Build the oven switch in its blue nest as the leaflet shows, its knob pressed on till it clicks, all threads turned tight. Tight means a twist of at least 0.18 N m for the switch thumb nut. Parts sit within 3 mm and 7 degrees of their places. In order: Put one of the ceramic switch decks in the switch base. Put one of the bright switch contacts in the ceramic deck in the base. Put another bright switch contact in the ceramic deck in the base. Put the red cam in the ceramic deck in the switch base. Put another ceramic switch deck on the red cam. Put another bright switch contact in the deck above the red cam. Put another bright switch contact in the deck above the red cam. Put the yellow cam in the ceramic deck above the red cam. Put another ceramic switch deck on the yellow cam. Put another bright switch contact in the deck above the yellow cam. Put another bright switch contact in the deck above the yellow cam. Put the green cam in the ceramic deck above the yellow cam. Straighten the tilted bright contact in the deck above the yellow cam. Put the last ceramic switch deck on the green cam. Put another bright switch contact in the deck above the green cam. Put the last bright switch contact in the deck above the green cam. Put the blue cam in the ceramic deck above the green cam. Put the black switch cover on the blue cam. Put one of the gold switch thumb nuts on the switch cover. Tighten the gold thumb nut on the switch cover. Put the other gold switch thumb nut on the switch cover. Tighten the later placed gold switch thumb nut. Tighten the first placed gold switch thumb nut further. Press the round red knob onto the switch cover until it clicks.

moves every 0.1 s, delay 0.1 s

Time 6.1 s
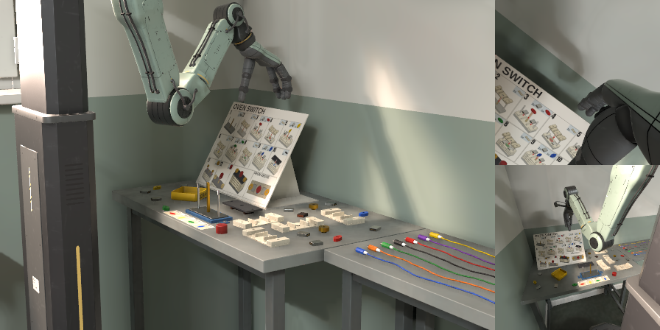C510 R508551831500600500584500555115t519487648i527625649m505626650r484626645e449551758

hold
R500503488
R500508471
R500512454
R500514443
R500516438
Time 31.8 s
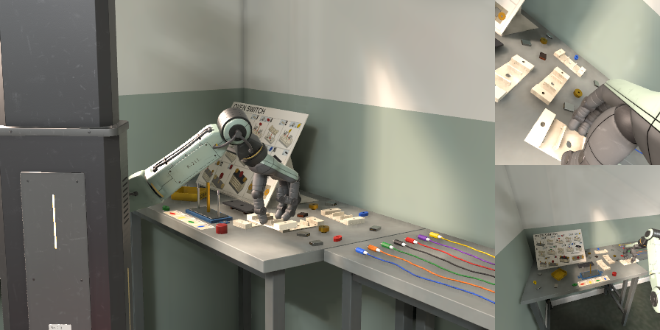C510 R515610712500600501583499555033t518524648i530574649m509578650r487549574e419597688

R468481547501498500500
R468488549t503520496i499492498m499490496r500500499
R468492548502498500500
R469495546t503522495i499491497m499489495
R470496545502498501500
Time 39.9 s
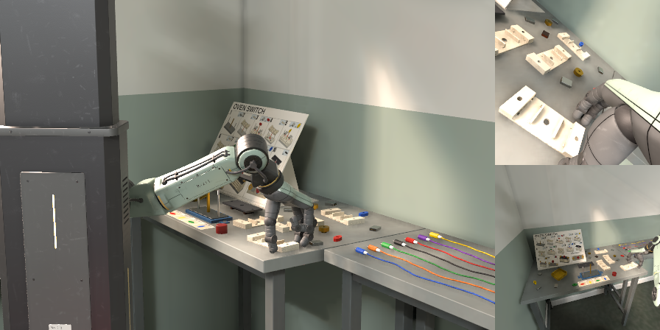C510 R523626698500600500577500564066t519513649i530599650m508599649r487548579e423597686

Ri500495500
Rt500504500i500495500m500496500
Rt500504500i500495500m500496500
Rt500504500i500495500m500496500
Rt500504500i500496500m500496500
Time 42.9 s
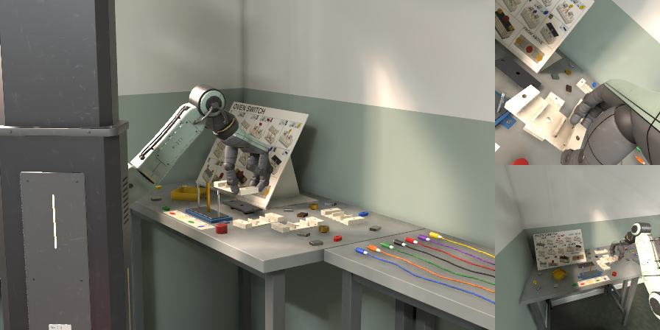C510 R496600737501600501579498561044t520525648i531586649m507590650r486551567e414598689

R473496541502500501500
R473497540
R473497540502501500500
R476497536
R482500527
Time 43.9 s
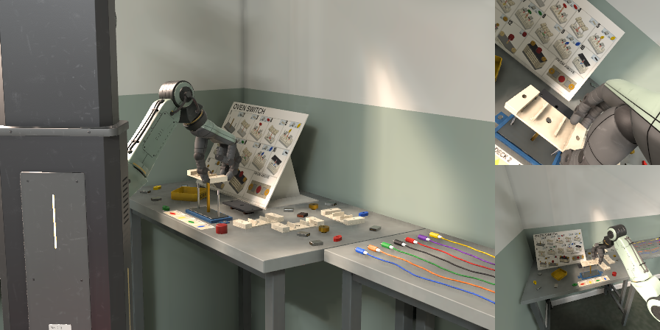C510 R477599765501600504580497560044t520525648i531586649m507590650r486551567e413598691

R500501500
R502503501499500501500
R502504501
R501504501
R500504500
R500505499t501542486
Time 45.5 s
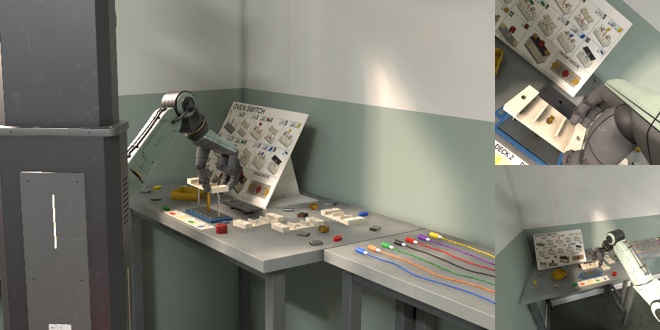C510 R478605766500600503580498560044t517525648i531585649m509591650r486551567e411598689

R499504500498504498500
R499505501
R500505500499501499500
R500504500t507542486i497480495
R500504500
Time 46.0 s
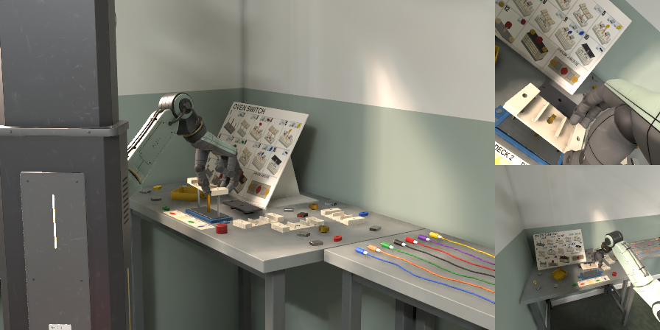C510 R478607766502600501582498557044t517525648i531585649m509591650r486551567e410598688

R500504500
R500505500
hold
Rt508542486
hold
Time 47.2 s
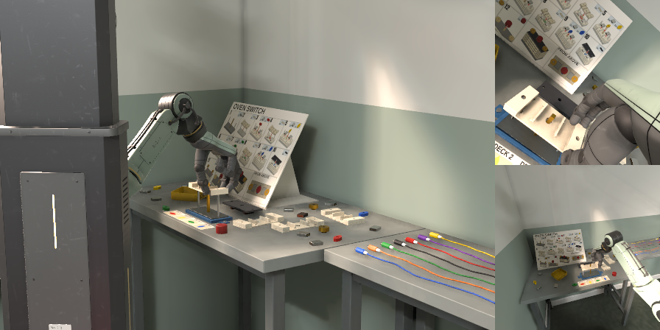C510 R478606766502600500582498557044t520525648i531585650m510590650r486551567e410598688

hold
hold
hold
R501503500502499501500
R501506500504498501500
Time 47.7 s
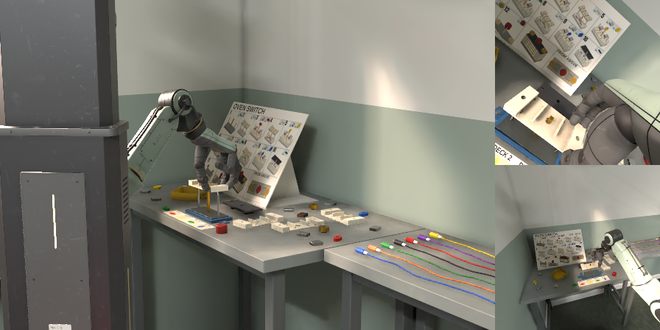C510 R478605766503600500582498557044t520524648i531585650m510590650r486551567e411598689

R501506499
R500505499
R500504500
R500503500
R500503500
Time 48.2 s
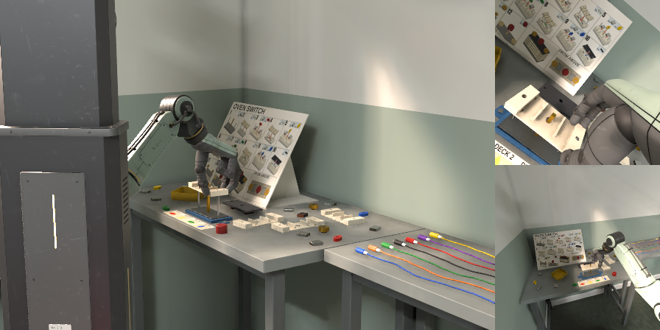C510 R478608766502600504581497559044t521524649i531585650m510590650r486551567e409598687

R500503500
hold
hold
hold
R501502500500499499500t505537489i497483495m498478492r500501500
R501506500499498499500t505529493i498487497m498482494r500501499
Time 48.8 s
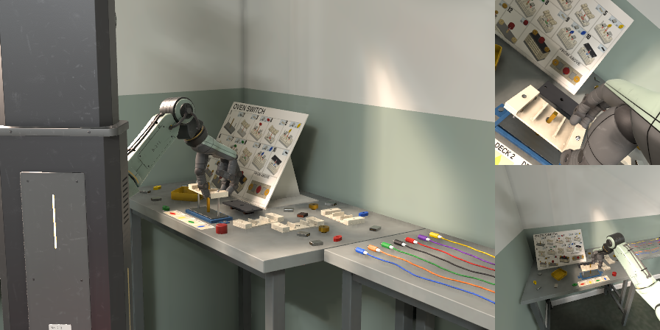C510 R478609766502600504581497559044t521524649i531585650m510590650r486551567e408598686

R501514500499499499500t504522495i498491497m499485495
R500521500t503515497i499494498m500488496
R500524500t503513498i499496499m500490497
R500523500t502511499i499497500m500491498r500500501
R500517500t502510499i499498500m500492498
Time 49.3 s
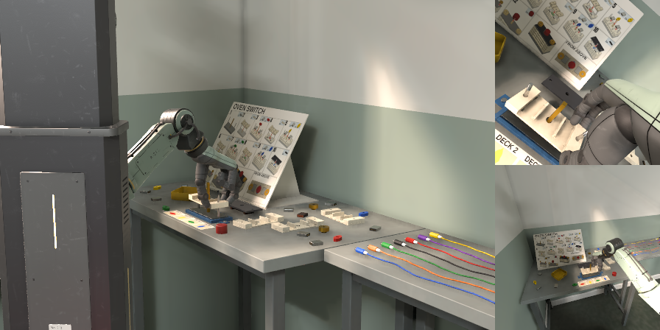C510 R478617766503600502579496561045t521522649i530585649m508589649r486552566e405598682

R500510500t501510499i499499500m500493498
Rt501509499i499500500
Rt501508499m500494499
hold
hold
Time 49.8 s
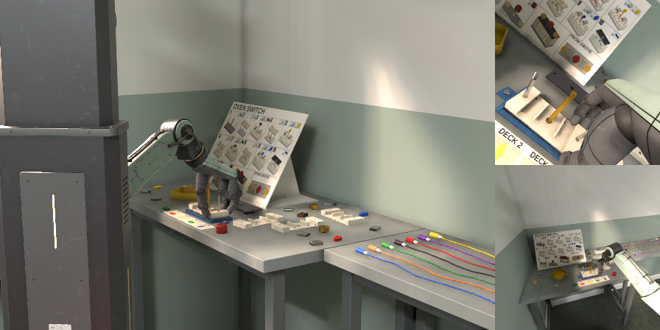C510 R478622766503600503579496561046t520522649i530585650m508590650r486552567e404597681

Rt500504500m500497499
Rt500499500i500499500m500499500
Ri500501500m500501500
hold
R500501500t501499500i500502500m500501500
Ri500503500m500501500
Rt500495500i500507500m500505500r500500501
Rt499493500i500515500m500508500r500498505
Ri500515500r501497508
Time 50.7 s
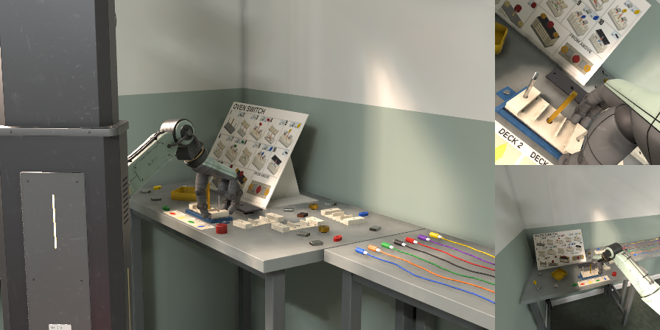C510 R478623766503600503580496560056t520517649i530590650m508595650r486552568e404597680

Ri500507500m500503500r501497508
Rt500499500i501500500r500499506
Ri500498500m500499500r500499504
R500496500
R500491500t500501500r500500502
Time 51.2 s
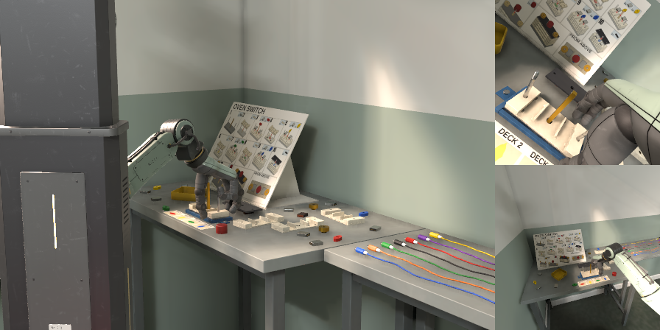C510 R478623766503600503580496560067t520513649i531599650m508599650r486548578e404597680

R500479500r500500501
R500464500
R501464500
R500482500
hold
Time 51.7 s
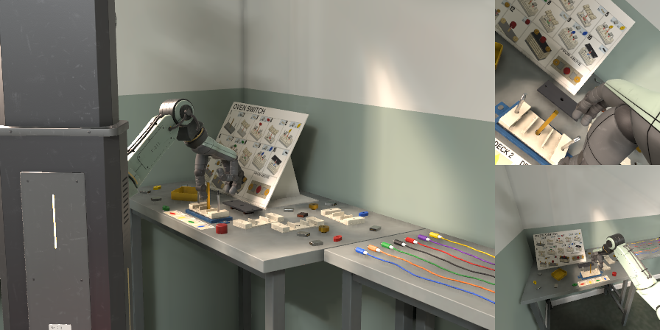C510 R478609766503600503580495560066t520514649i531599650m508599650r486548580e408598685

hold
hold
Rt500499500i500501501
Rt500494501i498508502m499486495
Rt500484501i494517501m498465476
Rt500478499i491519499m499459455
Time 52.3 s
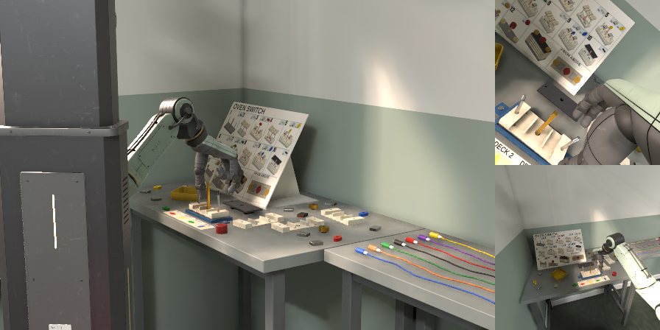C510 R478609766503600503580496560069t520509650i529605652m507588646r486548580e408598686

Rt500481498i493516497m501473451
Ri495508497m501490468
Rm501499488
Rm500499495
hold
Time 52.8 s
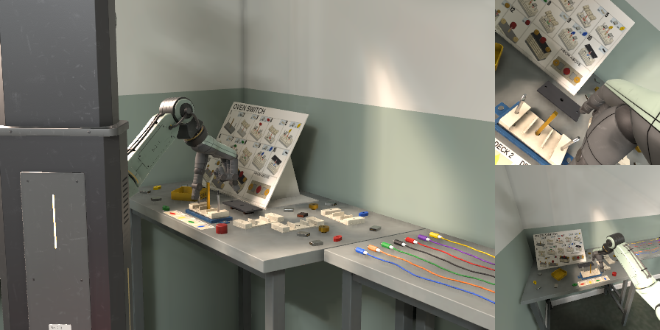C510 R478609766503600503580496560080t520487648i520620650m508553592r486548580e408598686

R509501495500499500500t500503501i500498500
R525503487499498499500t500506501i500495500
R539505479498497498500t500509501i500493499
R548506473497496498500t500510500i500496498
R552506470496495497500t500510500
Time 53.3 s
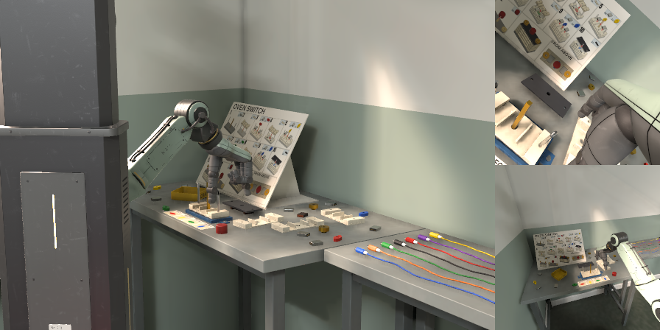C510 R491610759504600501577496563067t520495649i520610652m507552590r486548580e410598688

R554506470496495496500t500510500i500496499
R555506472496494496500t500510500i500493500
R557505475496494496500t500510496i500490495
R559504479496494496500t500511489i500490490
R560504483496494495500t501510484i501491485
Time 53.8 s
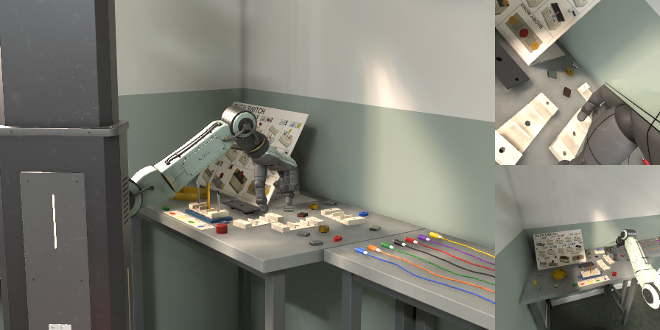C510 R521614744510599495569496572044t520513647i520599647m507552590r486548580e424597694

R561503487496494495500i502492486
R561502491496494495500t502506490i502491491
R562501495496494495500t501507495i501496497
R563500499496494495500t501505497i501497499
R561500502497495495500t500502499i500498500
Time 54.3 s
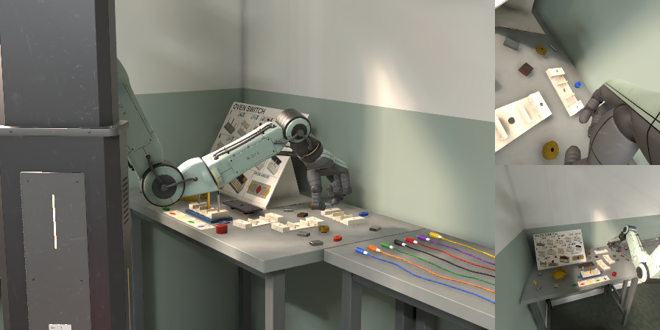C510 R556615738518598490560497580025t522525629i522586630m507552590r486548580e450589697

R555501503498496495500
R550503503498496495500t500502500
R540511502498496496500i500498500m500500499r500500499
R528518502499497497500t500501500i500499500m500501500r501500500
R514514502i500501500r500500501
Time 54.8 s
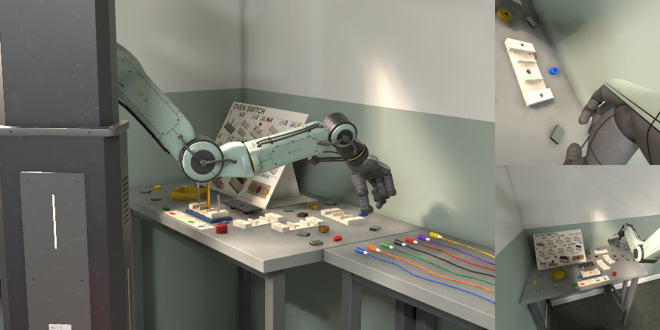C510 R583619738525596487553498585021t522528629i523584630m507552589r487548579e472575700

Ri500501500m500500501r500500501
hold
R498500502
hold
hold
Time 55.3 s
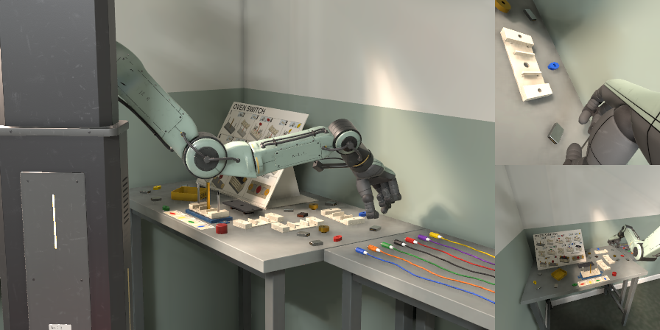C510 R585621739527596487553497585021t522528628i523585630m507552590r487548580e474574701

R500500501
R500500501
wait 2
R495510503
R491519505500501500500
R492520504
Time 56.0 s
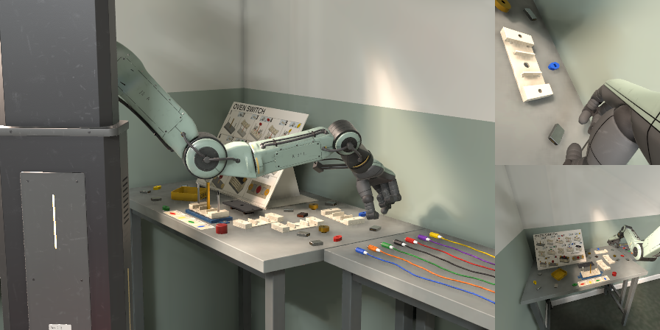C510 R585623740527596487553496585021t522528628i523585630m507552590r487548580e474574701

R497514501
R500508500
R500504500
hold
hold
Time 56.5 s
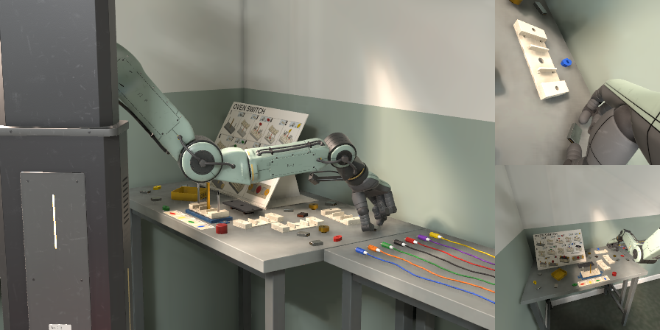C510 R583630740526596487553497584021t522528628i523585630m507552590r487548580e472576701

Rt500501500i500498500
Rt500505500i500495500
hold
Ri500495500
Rt500502500i501495500
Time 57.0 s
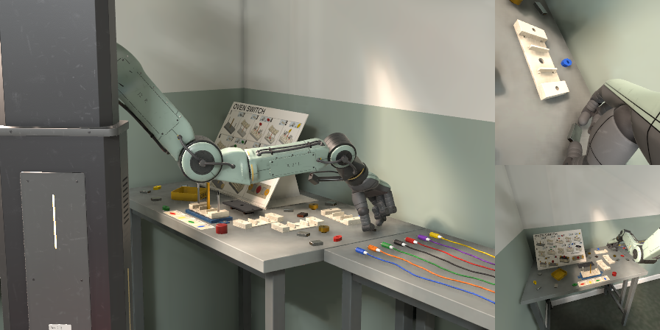C510 R583630741526596487553497585016t522532628i523581631m507552590r487548580e472576701

Ri501495500
Rt500502500i501495500
Rt500503500i500495500
Rt500500499i500499499r500500499
Rt500503499i500497498m500500497r500500497
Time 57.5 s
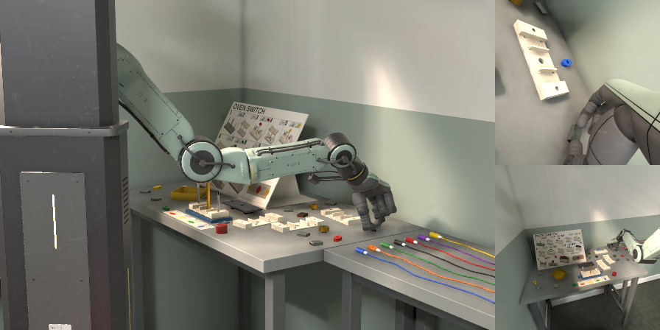C510 R583629741527596487553497585011t522534629i524575631m508552590r487548580e472576701

Rt501504498i501496497m500499496r500500496
Rr500500496
Rt501504498i501494498m501500496r500500496
Rt500504498m501500496r500500497
Rm500500496r500500497
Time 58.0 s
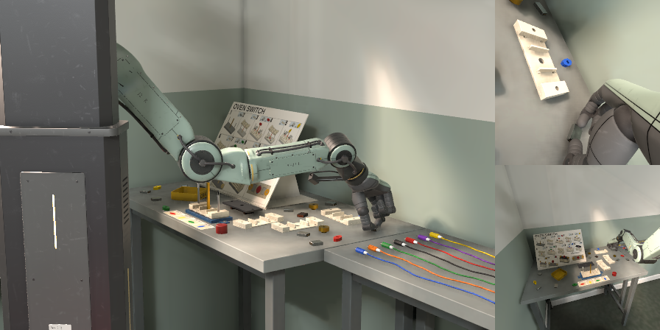C510 R583629740527596487553497584010t523534629i524576631m508552585r487548575e472576701

Rm500500496r500501497
hold
R500500499m500500496r500501497
hold
Rm500501498r500501498
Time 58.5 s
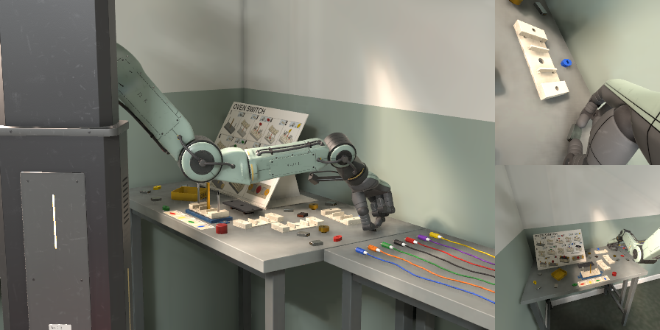C510 R583629740527596487553497585010t522534629i524576631m508552579r487550570e472576701

hold
Rm500502499r500502499
hold
R500498500
R500494500
R500491500
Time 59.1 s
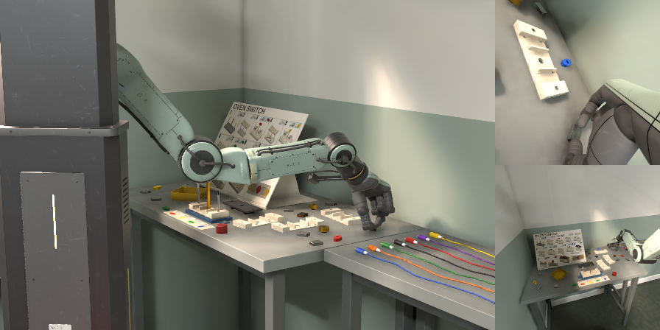C510 R583629740526596487553497585011t522534629i524576631m508554576r487552568e472576701

R500489500
R498485500500501500500
R497477501499502499500
R490470506499502499500
R479465512499503499500
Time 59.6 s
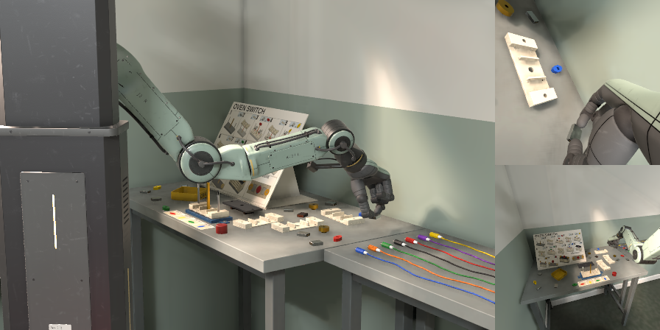C510 R582620741527595486555496584011t522534629i524576631m508554576r487552568e471576701

R468465516499504499500
R457471521498505498500
R448479526497506498500
R443487529497507498500
R442493531498507498500
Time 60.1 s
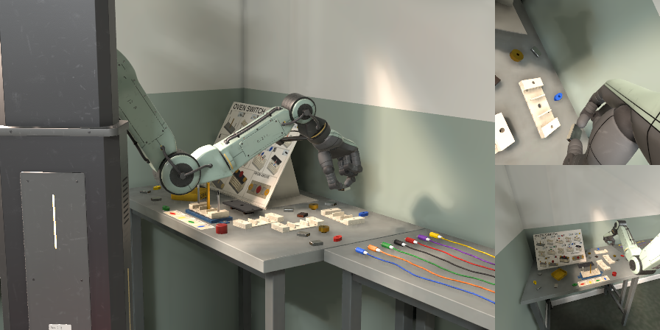C510 R560604751530593481562496578011t522534629i524576631m508554576r487552568e457584706

R442498531498507499500
R441501530497507499500
R440502528497507498500
R439501526497507498500
R438501522497507499500
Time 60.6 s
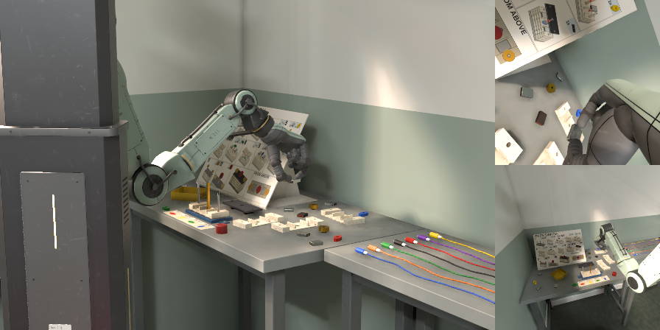C510 R528603766531591473572496569011t522534629i524576631m508554576r487552568e437592709

R437501518497507499500
R436501511497507499500
R435502504497506499500
R435505497497506500500
R439510493497506500500
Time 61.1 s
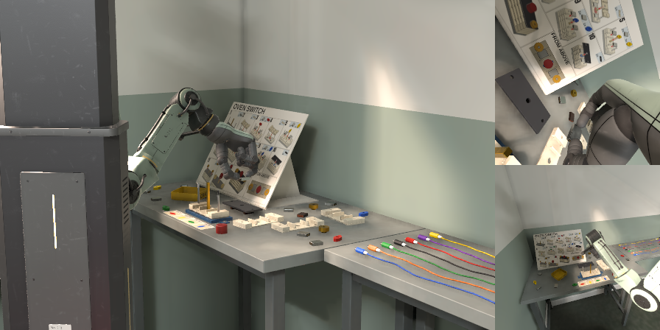C510 R493603772531589465580496560011t522534629i524576631m508554576r487552568e421596706

R456525494497504500500
R473538497498503500500
R488537499
R496528499
R499515500
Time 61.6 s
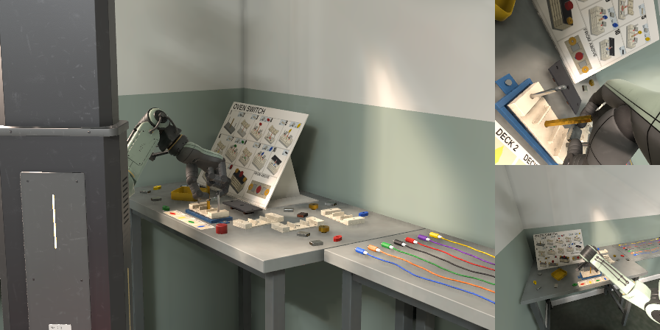C510 R476618769530587461583497555011t522534629i524576631m508554576r487552568e412598696

R500504500500500501500
hold
hold
R501502499500501499500
R501505498501503499500t499503498i501494497m500500499
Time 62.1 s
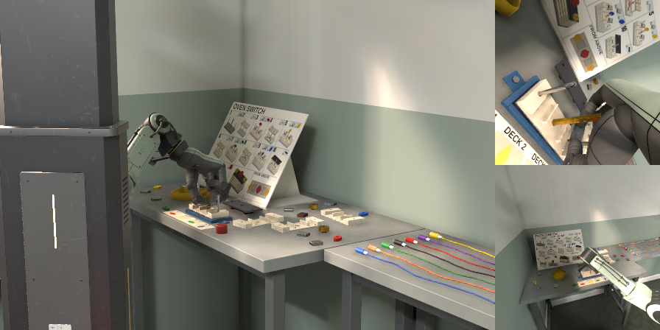C510 R476620769529587460583497555011t522534629i524576631m508554576r487552568e412598695

R500506498
R500504499
R499504501
R499504502
R500504502
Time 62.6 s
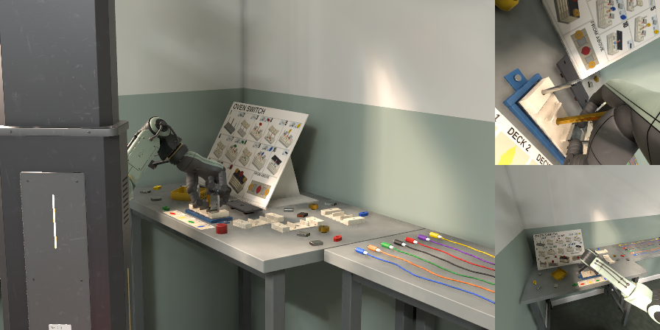C510 R476623769528587460585496553011t522534629i524576631m508554575r487552568e412598694

R501504501
R500504500
R499504499
R498503498t501503500i500497500
Ri500499501m500500501
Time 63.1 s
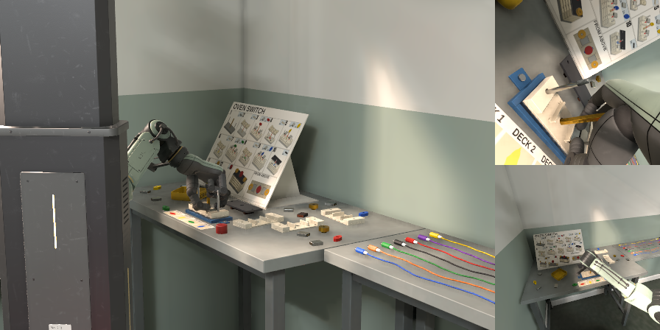C510 R476624769528587460585496553006t521537627i525570628m508554575r487552568e412598694

R500503498m500500502r500499501
R501503499t501502500i500499501m500499503
Rt500504499i500498501
Rm500500499
Ri500498500r500500499
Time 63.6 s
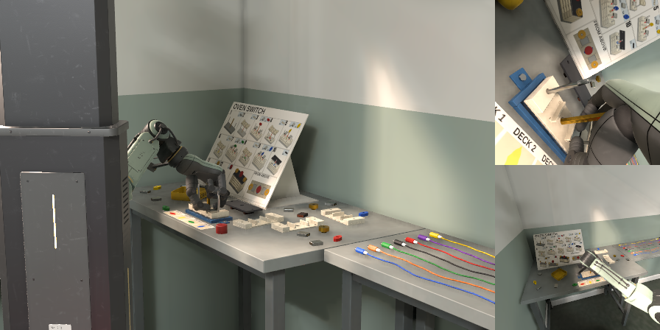C510 R476624769529587461585496553003t522538628i525568628m508553578r487551569e411598693

Rt501505498i500497500
Ri500498500
Rt501501499i500502501m500500503r500499502
Rt500495500i498510502m500499508r500499505
Rt500491502i498515502m500499511r500496508
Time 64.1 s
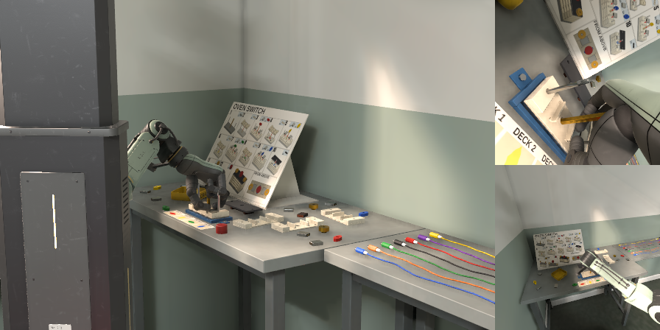C510 R476624769529587461585496553002t522539628i525567628m508553578r487551569e411598693

R501503499t500491501i498515502r500498510
Ri498512502m500500505r500499508
R502503498500500500500t500499500i498509503r500501507
Ri500501501
R501497498t500498500i500499500
